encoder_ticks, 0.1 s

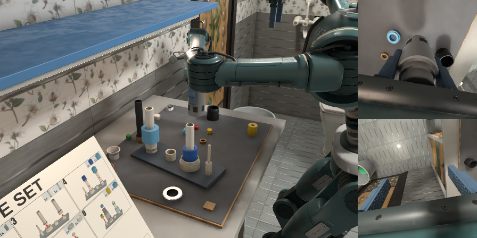R joints 138 70 -100 120 -57 111 -125, 309 -298 1191, 0 0 -100, 0 100 0, 110. L joints 87 22 -86 88 -93 93 64, 484 58 978, 0 0 -100, -5 -100 0, 58. Torso joints 413. Base. Camera 67 1016 1427, 40 -79 -46, -89 -45 -1
3617,2843,908,3410,1397,3315,624,110,3034,2293,1070,3052,985,3104,2774,58,413,0,0,2048

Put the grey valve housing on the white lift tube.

3617,2842,908,3411,1397,3315,624,110,3045,2370,1089,3151,1005,3130,3007,54,413,0,0,2048
